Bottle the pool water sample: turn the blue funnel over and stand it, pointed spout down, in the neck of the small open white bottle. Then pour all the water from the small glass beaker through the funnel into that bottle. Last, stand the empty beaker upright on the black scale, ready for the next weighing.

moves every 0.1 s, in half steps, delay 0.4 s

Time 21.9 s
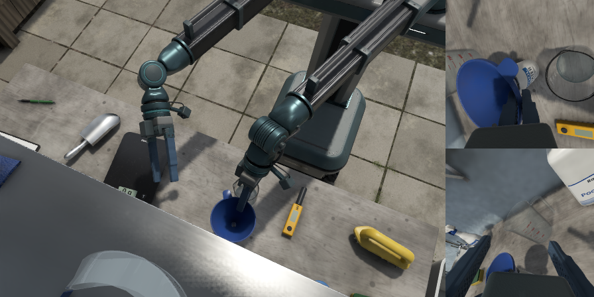C566 R455687314511541409439575526079e467661389 L500716306476589460548547574005e534661348

R547504527501502518500 L505472506482500511500
R566508536504502528500 L509462511475500514500
R572512538506502532500 L513454512473498517500
R572514540509502531500 L531450512475496521500
R574518541510502530500 L549450511476496522500
R575520543513500529500 L570456509483492523500
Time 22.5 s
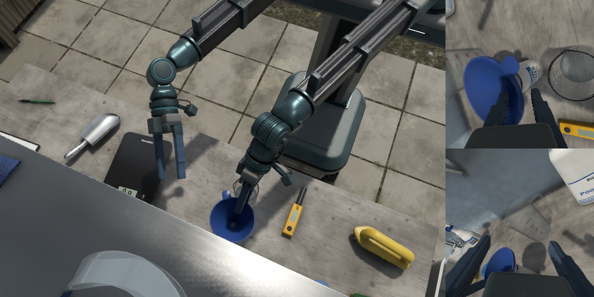C566 R461688317507542410434570527079e474661392 L500714306472584454546553571030e536661352

R575522543516500529500 L586462508490490525540
R574524541517500527500 L594464507493492527540
R574526541521498525500 L594466507496492526540
R573528543522496524500 L591470507497492525540
R573528543523496522500 L591470507498492523540
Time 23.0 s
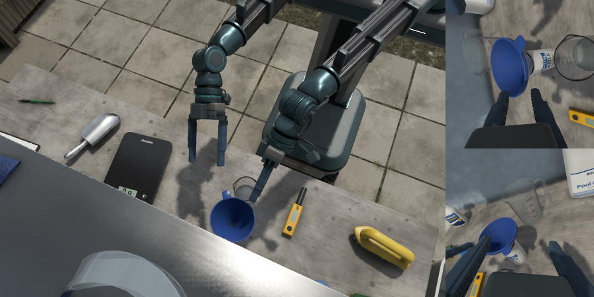C566 R481693328492551414417545534079e501661402 L511702309461566436530575559030e554661366

R569528541525496520500 L593472508500492524531
R565528540524494518500 L596474508502492524500
R554524535521494513500 L596476508502494524500
R540518527517496507500 L595478510503494522500
R522510514509498504500 L592480510505494521500
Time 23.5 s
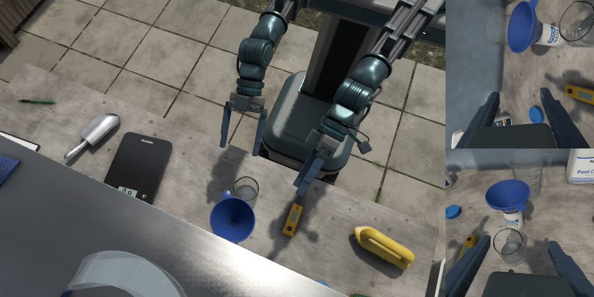C566 R501700339480563425409516538079e526661409 L536694311452553430507582558063e582661374

L586484508506494519500
R500498503 L570486506505496516500
R500498503 L550488507503498512500
L528492506
hold
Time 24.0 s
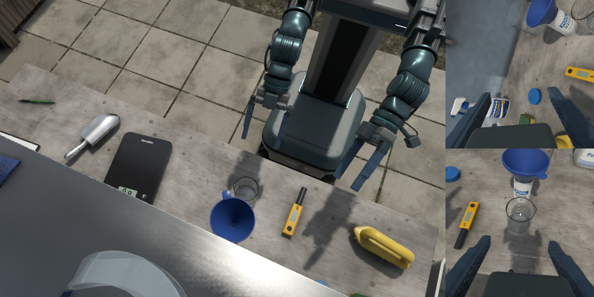C566 R514706347475573436407500536079e538661411 L563688313445544429485578560080e608661379

L500498500500498500500
hold
L500498503500500500500
hold
hold
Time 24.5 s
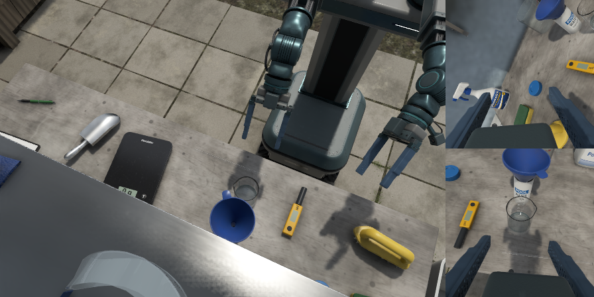C566 R514706347475573436407500536079e538661411 L574686314442541429477575562080e619661381

hold
hold
hold
R499498502
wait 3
R500500503 L500502503
R500510503e500514500 L500510503e500514500
R502524501e500526500 L502524501e500526500
R502538501e500538497 L500538500e500538497
R500548503e498544496 L499548502e500544497
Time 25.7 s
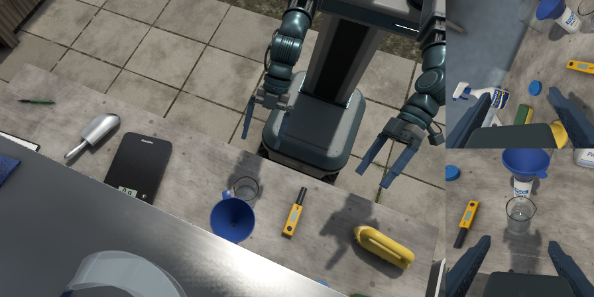C566 R513706347475573436407500536079e538661411 L574686313443541429476575562080e619661381

R500556503e496544492 L500556503e498544496
R502550501e498542493 L502550501e500542497
R500546500e500542497 L502544501e500542500
R500546503e498542499 L500544503e500542500
R500548503e498542499 L500546503e500542500
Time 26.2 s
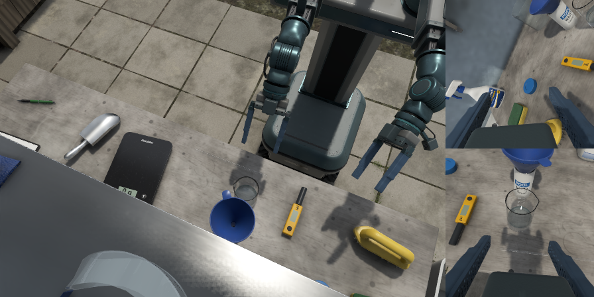C566 R513715347476573436407500536079e538669410 L574695313443541429476575562080e618669381

R500548503e500542497 L500548503e498542499
R502548501e500542497 L502546501e501542498
R502546501e498542499 L502544501e500542500
R500542500e499542502 L502540501e500542500
R499532502e501540506 L500530503e500540503
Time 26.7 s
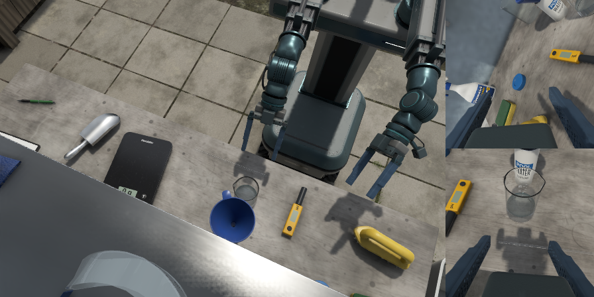C566 R513728347476574437407500536079e538681410 L574708313443542429477574563080e618681381

R500516503e501524506 L500516503e502524501
hold
hold
hold
hold
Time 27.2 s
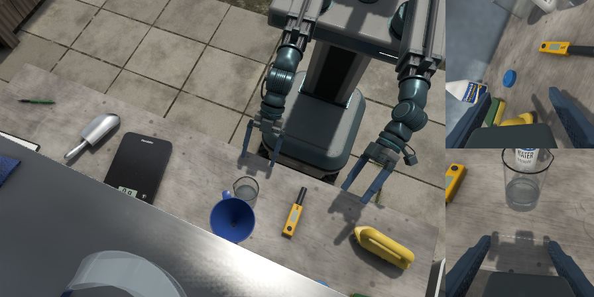C566 R513739347475573436407500536079e538693410 L574719313443541429476575562080e619693381

R493498480
R486496458
R482496447
R482496447
R482496447500498500500
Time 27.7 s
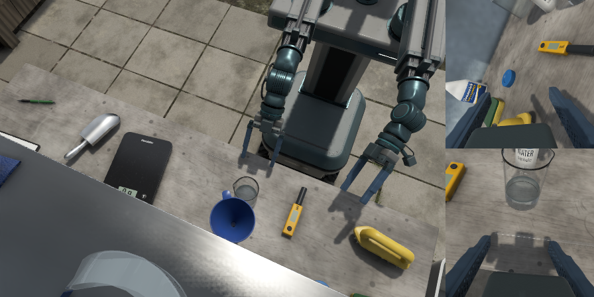C566 R513740346475573436407500536079e538694411 L574720313443541429476575562080e619694381

R482496447
R480496446
R479496447
R482496450
R485496457
